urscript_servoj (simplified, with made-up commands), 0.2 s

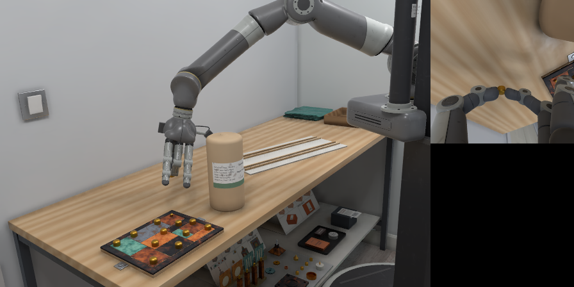R joints -70 57 5 70 -8 46 -113, 246 726 75, -4 26 -97, -99 15 8, 10, tips 0 -19 158, 30 115 165, 0 15 160, -30 115 165. Torso joints 714. Base. Camera -919 977 510, 91 -31 -28, -34 -94 -5
servoj([-1.2291, 0.9892, 0.0865, 1.2255, -0.1468, 0.8034, -1.9642])
rq_move(238)
set_thumb([0.000, -0.019, 0.158])
set_index([0.030, 0.115, 0.165])
set_middle([0.000, 0.015, 0.160])
set_ring([-0.030, 0.115, 0.165])
set_torso([0.714])
set_base([0.000, 0.000, 0.0000])

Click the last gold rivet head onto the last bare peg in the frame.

servoj([-1.2194, 1.0322, 0.1997, 1.1555, -0.2039, 0.8948, -2.2229])
rq_move(245)
set_thumb([0.000, -0.017, 0.158])
set_index([0.030, 0.120, 0.161])
set_middle([0.000, 0.013, 0.159])
set_ring([-0.030, 0.120, 0.161])
set_base([0.000, 0.000, -0.0004])
